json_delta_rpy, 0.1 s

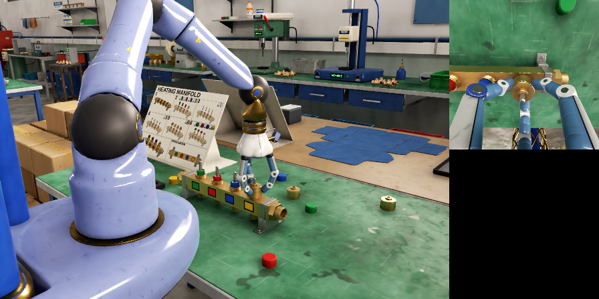R 486 46 99, 0 0 -100, -49 -87 0, 34, tips 0 -27 146, 20 12 146, -20 13 146. Base. Camera -257 -576 506, 68 67 -30, 69 -72 -3

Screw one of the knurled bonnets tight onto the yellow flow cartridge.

{"arm": {"position": {"x": -0.2, "y": -0.4, "z": -0.1}, "rotation": {"roll": 0.0, "pitch": 0.0, "yaw": -11.2}, "grip": 0.13}}
